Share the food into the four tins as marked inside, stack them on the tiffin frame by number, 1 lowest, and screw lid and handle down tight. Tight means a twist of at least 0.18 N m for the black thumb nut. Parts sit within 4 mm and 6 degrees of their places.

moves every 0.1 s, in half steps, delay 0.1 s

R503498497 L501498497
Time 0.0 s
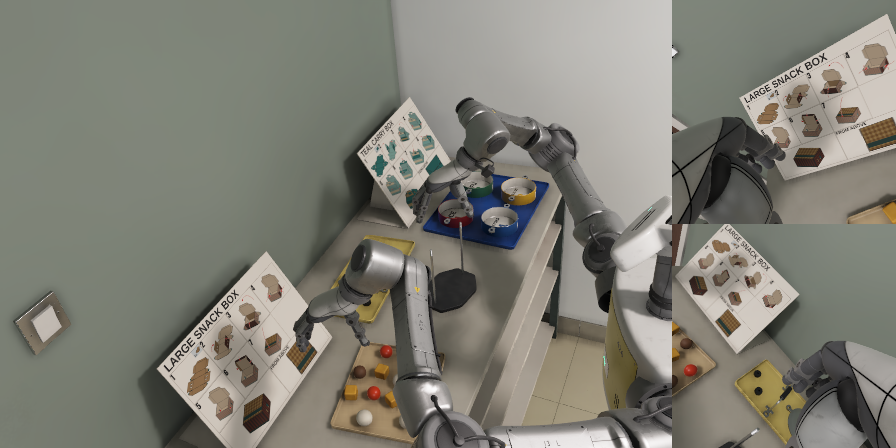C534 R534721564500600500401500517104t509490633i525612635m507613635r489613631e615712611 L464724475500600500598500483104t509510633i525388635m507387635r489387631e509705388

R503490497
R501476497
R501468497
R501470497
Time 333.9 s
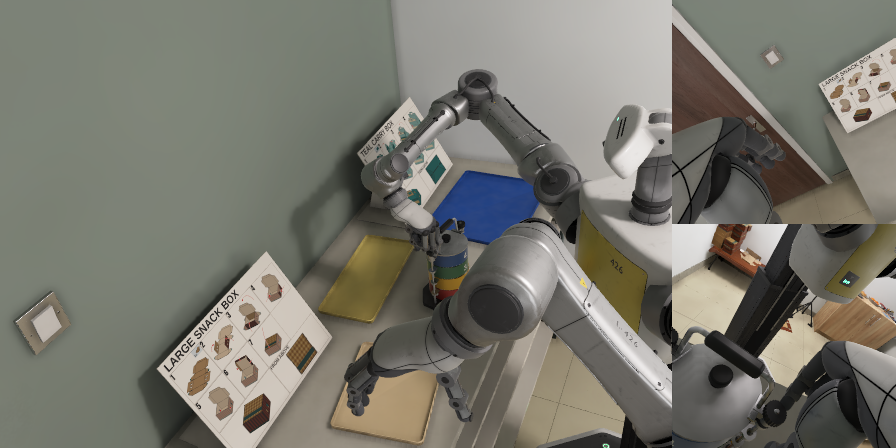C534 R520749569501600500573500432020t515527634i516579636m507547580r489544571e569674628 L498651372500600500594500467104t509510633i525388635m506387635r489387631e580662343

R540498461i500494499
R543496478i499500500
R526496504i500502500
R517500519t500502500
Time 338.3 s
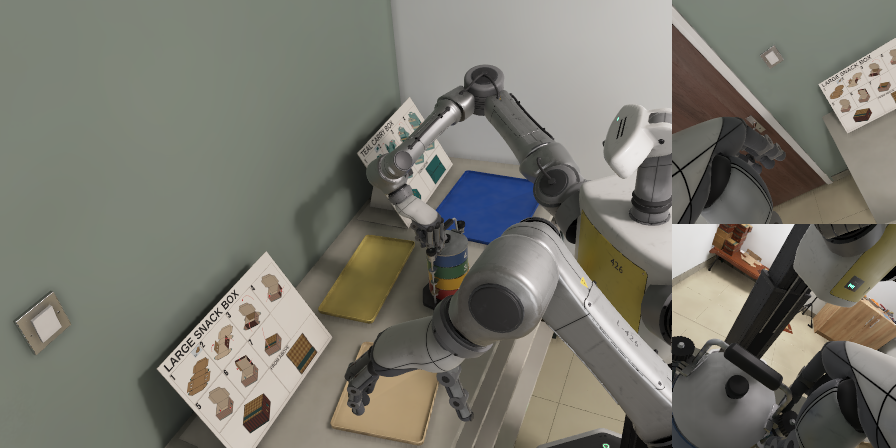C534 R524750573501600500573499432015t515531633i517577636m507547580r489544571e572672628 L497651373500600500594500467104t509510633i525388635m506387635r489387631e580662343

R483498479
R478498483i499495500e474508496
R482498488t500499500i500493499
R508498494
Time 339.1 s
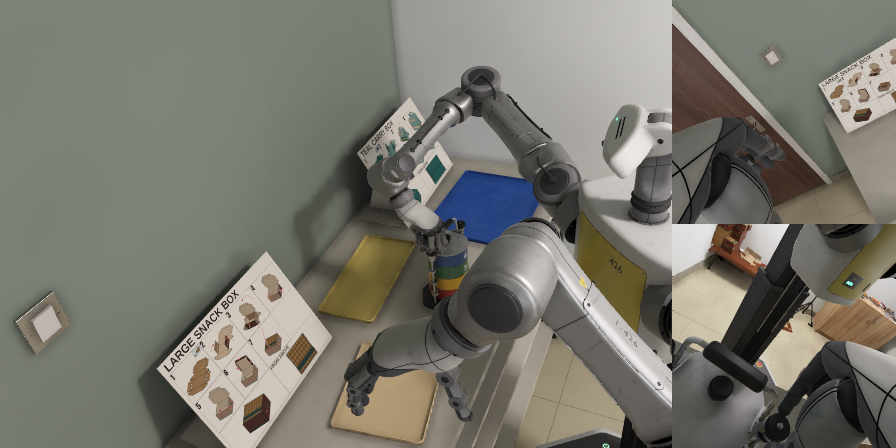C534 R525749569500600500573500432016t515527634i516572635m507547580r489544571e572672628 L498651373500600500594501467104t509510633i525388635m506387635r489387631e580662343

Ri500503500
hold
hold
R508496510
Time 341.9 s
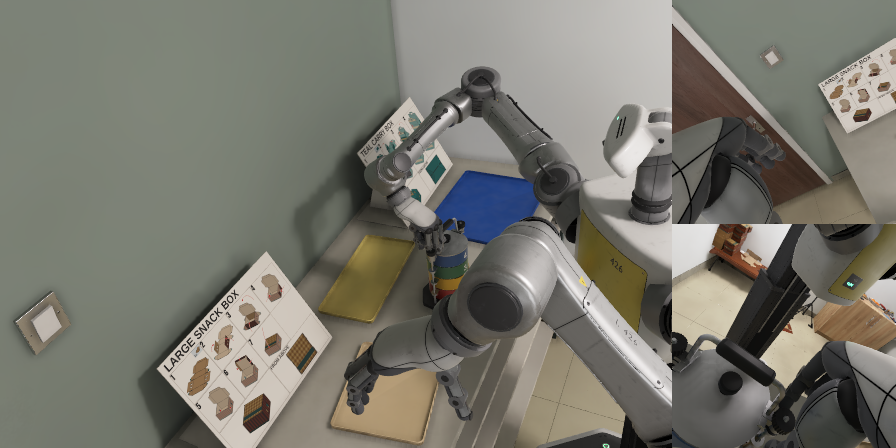C534 R522749570501600500573500432020t515528635i517579636m507547580r489544571e570673628 L498651373500600500594500467104t509510633i525388635m507387635r489387631e580662343

R482500488i499493499
R508500494
R537498500i500494499
R538498502
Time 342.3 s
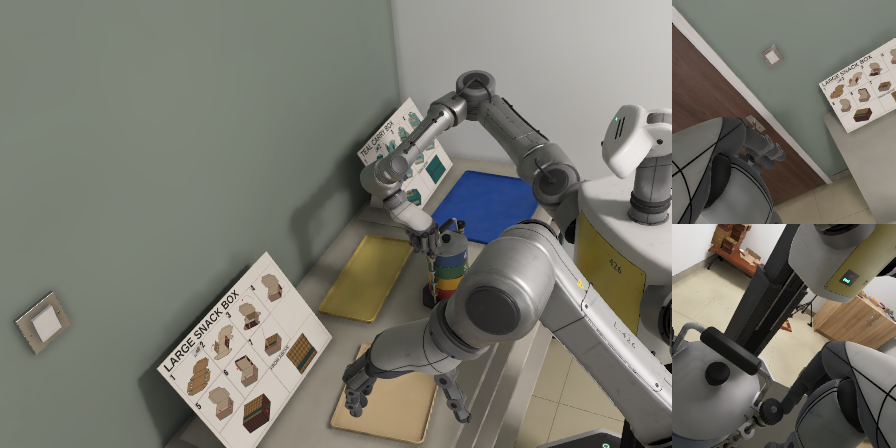C534 R523750569500600500573500432018t515527634i516574635m507547580r489544571e570673628 L497651372500600500594500467104t509510633i525388635m506387635r489387631e580662343

Ri500497499
Ri500502500
hold
Ri500503501
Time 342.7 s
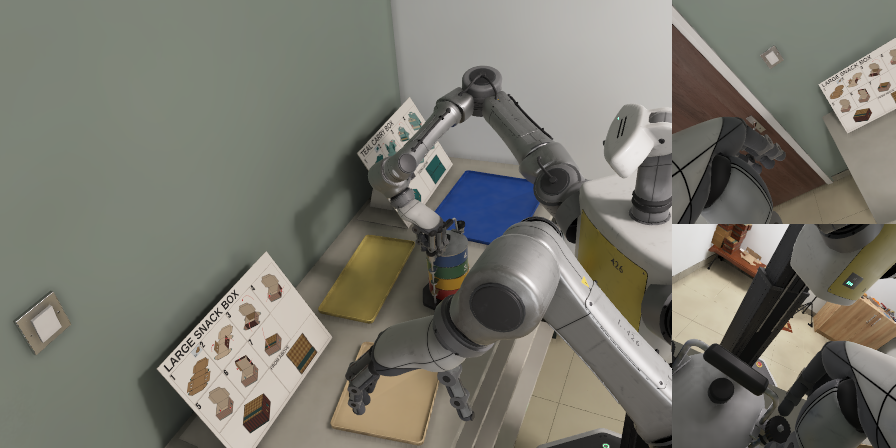C534 R525750569500600500573500432017t515527634i516573635m507547580r489544571e571672628 L497651372500600500594500467104t509510633i525388635m506387635r489387631e580662343

hold
R504492500500492500500
R503484501500478500500i500499500
R502480499500468500500i500499500
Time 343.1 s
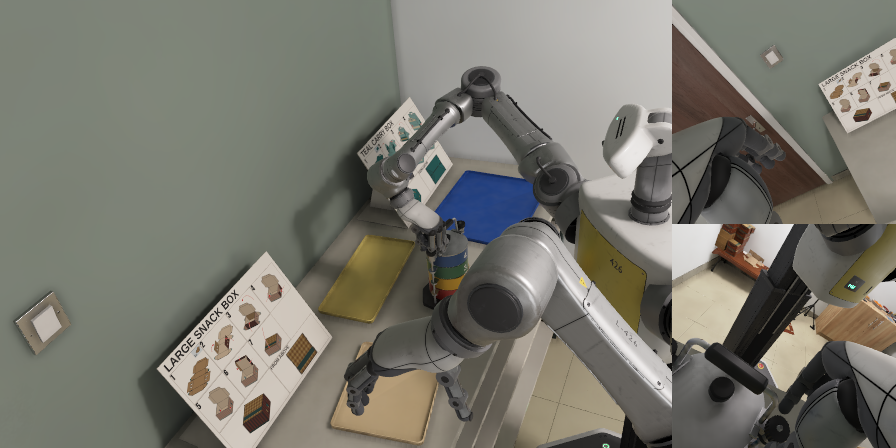C534 R525749569500600500576500435018t515527634i516575636m507547580r489544571e571672628 L498651373500600500594500467104t509510633i525388635m506387635r489387631e580662343

R500478500500466500500
R502478499500466500500
R503478501500466500500
R502482499500472500500
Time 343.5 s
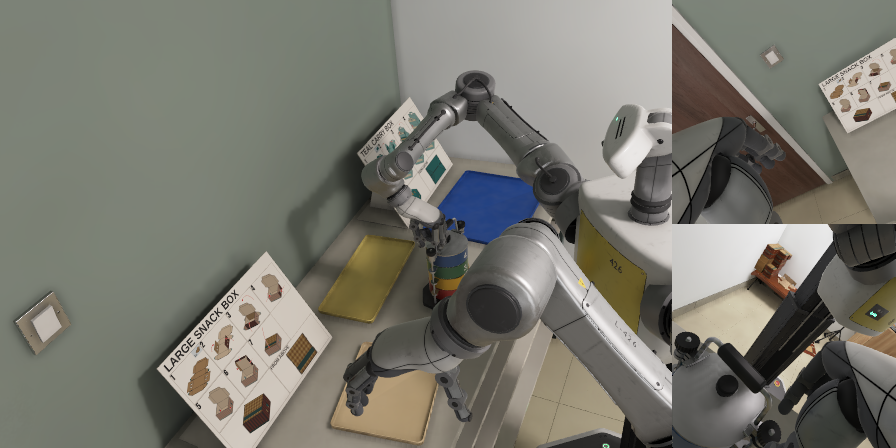C534 R525744569500600500591500458018t515527634i516574636m507547580r489544571e566674627 L497651373500600500594500467104t509510633i525388635m506387635r489387631e580662343

hold
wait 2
R504498500
hold
Rt499496501i500505501m499500504
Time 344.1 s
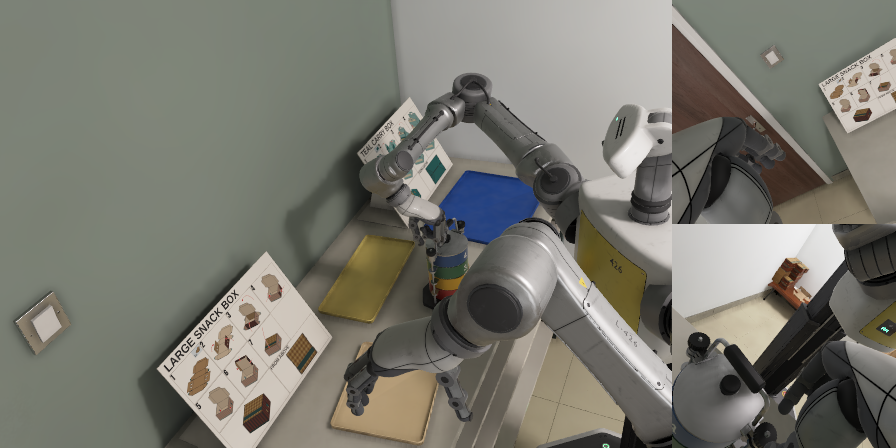C534 R525743569500600500593500464018t515527634i516574636m507547580r489544571e565675627 L498651373500600500594500467104t509510633i525388635m507387635r489387631e580662343

Rt498487502i500515502m499504522
Rt496474501i505526501m498526545
Rt495471499i508529499m499551548
Ri506522497m500553530
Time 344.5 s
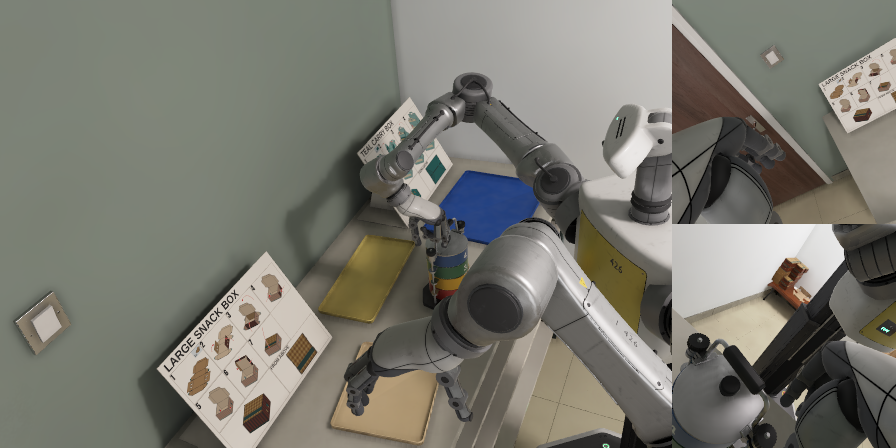C534 R525743569500600500593500464053t511508636i519595638m505560617r489544571e565675627 L498651372500600500594500467104t509510633i525388635m507387635r489387631e580662343

Ri505511498m502535509
Rt499494499i503504499m502516501
Ri502504499m501511500
Rt500500499i501501500m500498500
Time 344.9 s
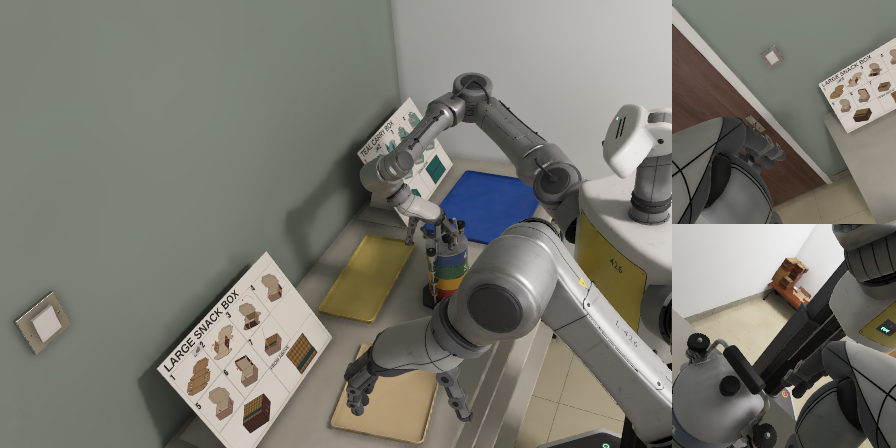C534 R525743569500600500593500464102t509491633i526611635m507607635r489544571e565675627 L498651373500600500594500467104t509510633i525388635m507387635r489387631e580662343

R500500500501498502500t501505501i500496501m500492500
R498502501t501509501i500493500m500488500
Rt501509501i500491500m500490500
R501502502i500490499m500490500
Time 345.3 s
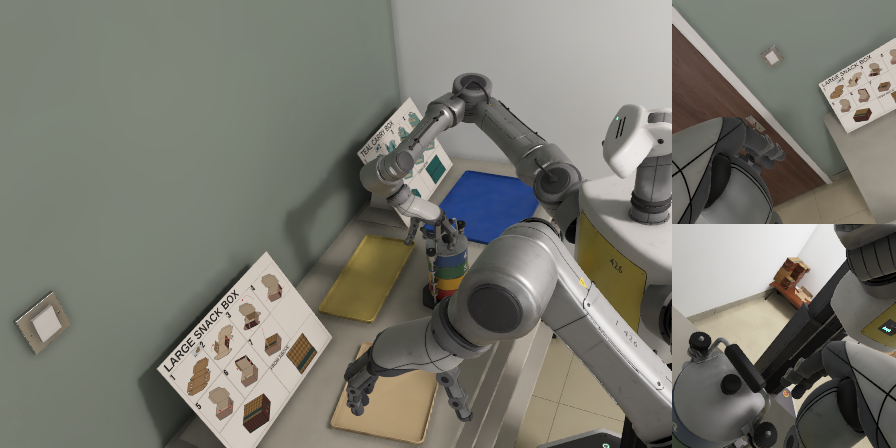C534 R524743569500600500594500465090t510496634i526605636m507599635r489544571e565675627 L498651372500600500594500467104t509510633i525388635m506387635r489387631e580662343

R503502501500498500500i500490500m500490500
R502502499t501502498i500490500m500489500
R502502499t501506499i500490500m500489500
R502502499t501509500i500489500m500489500
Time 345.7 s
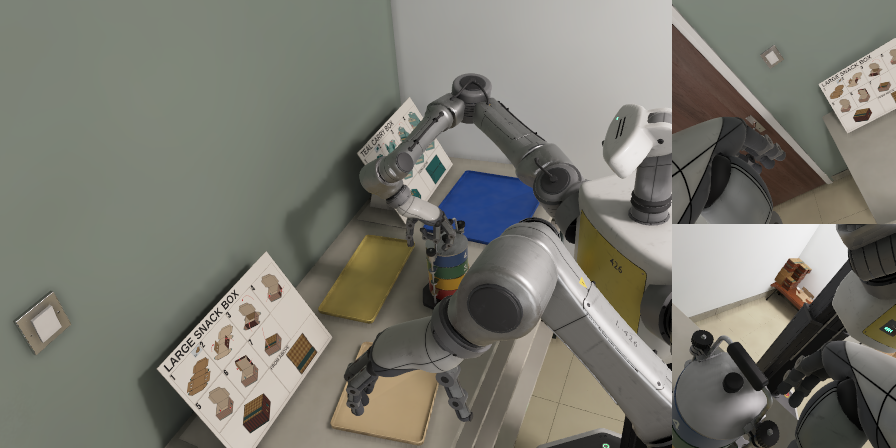C534 R524744569500600500594500465071t511503634i526593636m507586636r489544571e564675627 L498651373500600500594500467104t509510633i525388635m507387635r489387631e580662343

R502502499500498500500t502510500i500489500
Rt502511500i500489500m500495500
R503502501t502511500i500495500m500496500
R504502500t502511500i500495500
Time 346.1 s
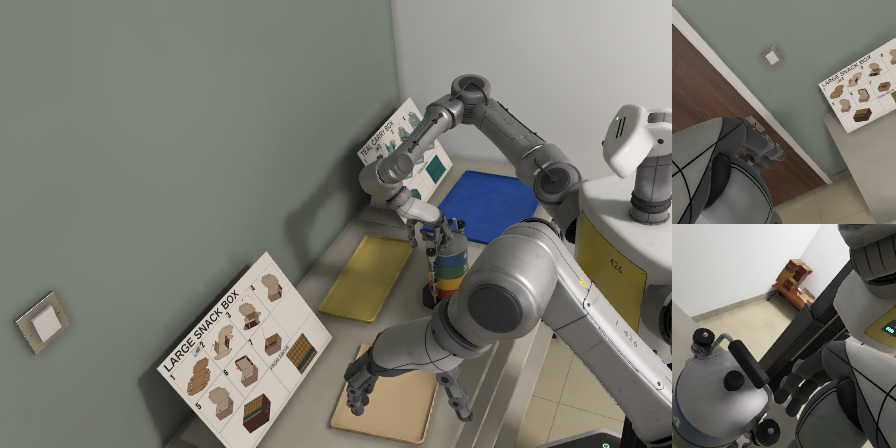C534 R524745569500600500594500466046t513515634i526579635m507577636r489544571e564676627 L498651372500600500594500467104t509510633i525388635m507387635r489387631e580662343

R504502498500498500500t501506501i500499500m500499500
R502502499t500502500i500496500m500497499r500500499
R502510499i500499500m500499500r500499500
R503518501t500503500i500498500r500499500
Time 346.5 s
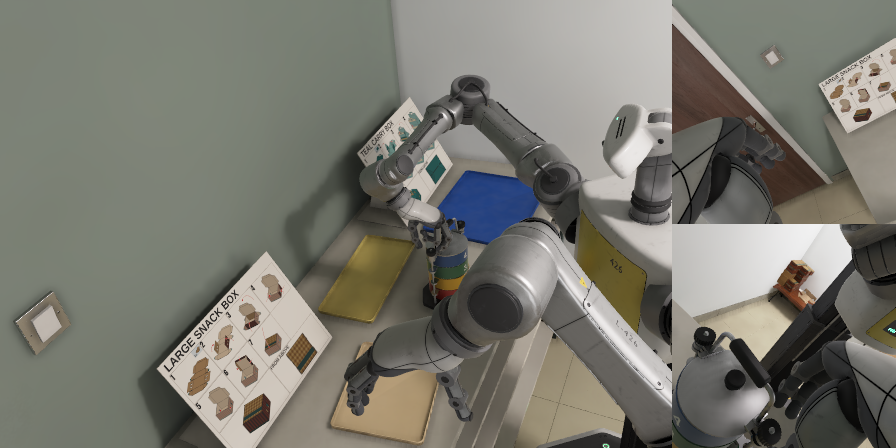C534 R524745569500600500594500467036t514523634i526576635m506574635r489544571e564676627 L498651373500600500594500467104t509510633i525388635m507387635r489387631e580662343

R503520501500498500500t500502500r500500501e493502499
R502514499t500505499i500497499m500499499r500501498
R502506499t500502500i500499500m500501500r500501500
R502502499t500502500
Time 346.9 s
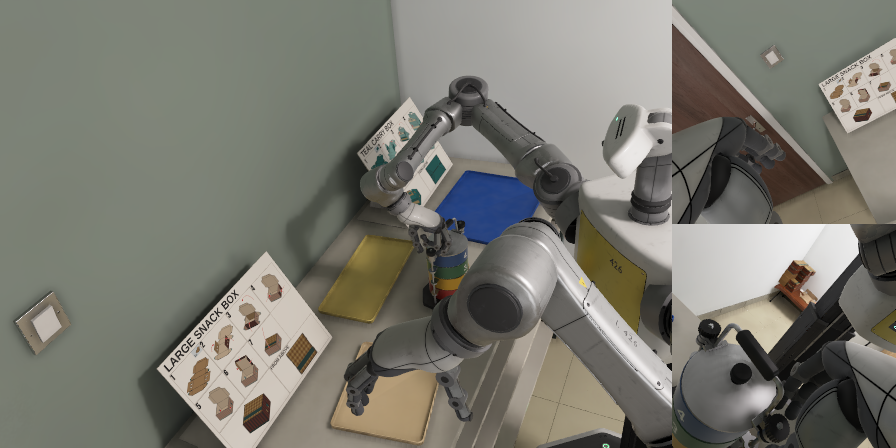C534 R524749569500600500595500468031t515526634i526573635m506573635r489544570e562677626 L498651373500600500594500467104t509510633i525388635m506387635r489387631e580662343

hold
hold
R503498501500502500500i500499500m500499500
R502498499500504500500t501504500i500495500m500495500
R502498499501508502500t501507500i500492500m500492500
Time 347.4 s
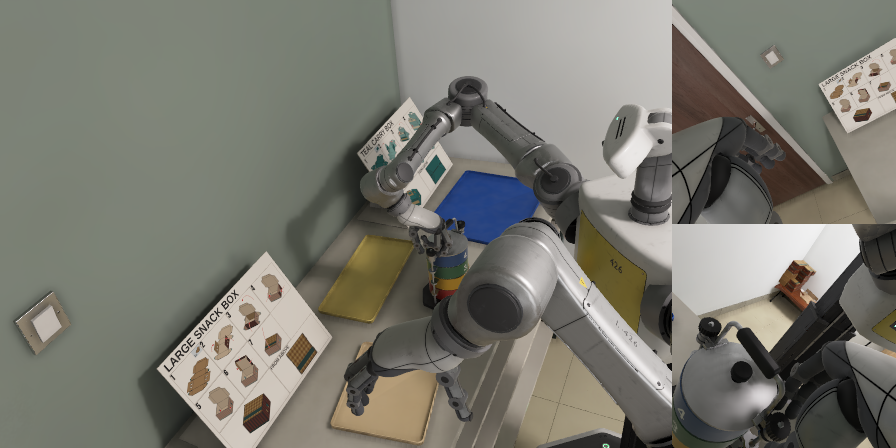C534 R524750569500600500595500468031t515527634i526573635m507574635r489544571e563677626 L498651373500600500594500467104t509510633i525388635m506387635r489387631e580662343

R502498499501510502500t502510500i500495500
R504498500500516500500t501503500i500497500m500495500
R503498501498528501500t500503499i499496499m500497499
R503500501498550501500t501514495i499491497m500493496r500500498
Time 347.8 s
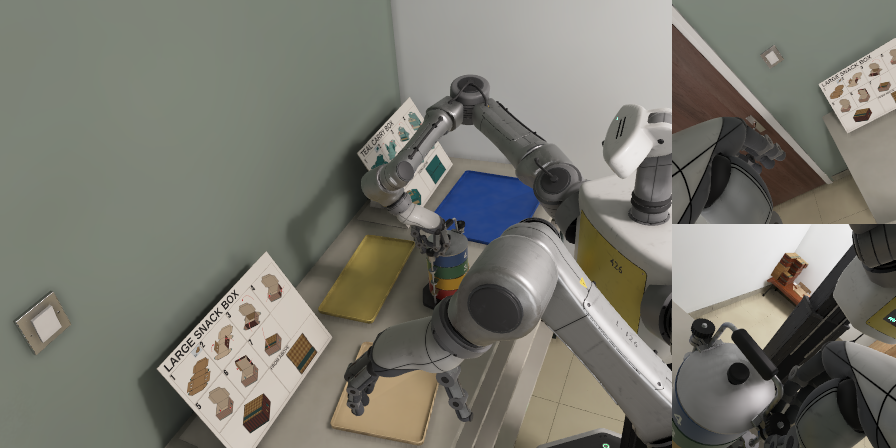C534 R524749569500600500592500460020t516532635i526568636m507568636r489544571e564676627 L498651372500600500594500467104t509510633i525388635m506387635r489387631e580662343

R503500501500570500500t502524491i498487495m500488494r500500497
R503498501500580500500t503527490i498486495m499487494r500500497
R503498501500582500500t503527490m499486494r500500497
R504498500500582500500t502526490r500500497
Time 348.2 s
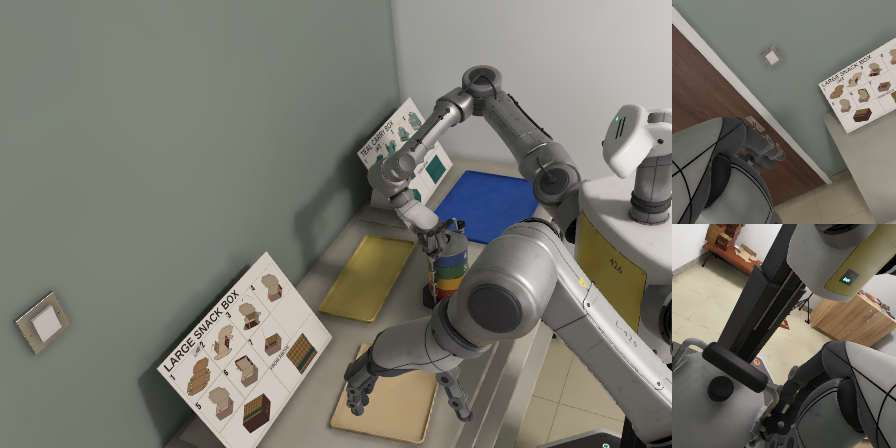C534 R524750569500600501560500420016t516534634i527566635m506567635r489544568e577669629 L498651373500600500594500467104t509510633i525388635m506387635r489387631e580662343

R504496500498578501500t502526490r500500497
R503496501499550503500t502526490r500501497
Rt502526490r500501497
R502498499500504500500t502526490r500501497
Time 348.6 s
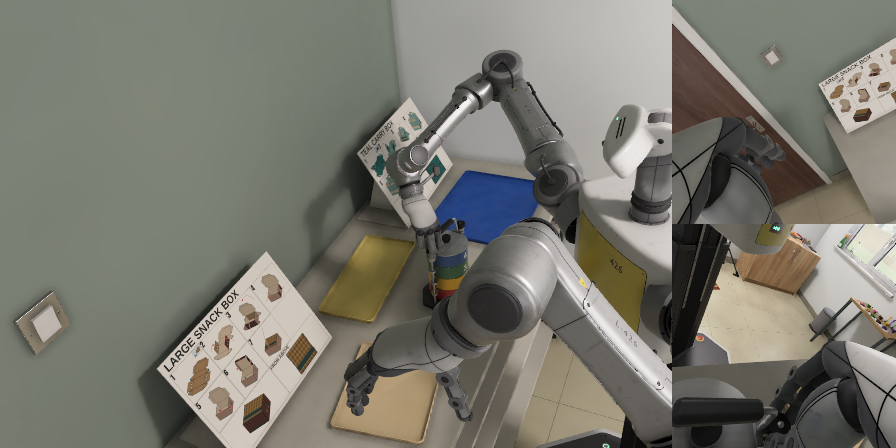C534 R524750569500600500521500402016t516534634i527566635m506567635r489544565e586664628 L498651373500600500594500467104t509510633i525388635m507387635r489387631e580662343

Rt502526490r500501497
Rt502526490
R504498500501498502500t502520493i497490497m500490496
R503498501500484500500t500507498i499497499m500496499r500500501
